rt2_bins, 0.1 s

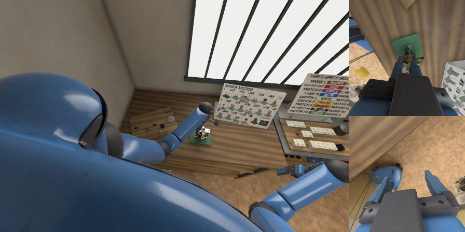R 452 -441 202, 0 0 -100, 0 -100 0, 94. L 508 85 146, 0 0 -100, 100 -6 0, 24. Base. Head 30 58. Camera 90 34 922, 46 27 -85, 50 -87 0

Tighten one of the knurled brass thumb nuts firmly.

0 128 128 128 128 128 128 0 129 128 128 128 128 85 255 128 128 128 128 128
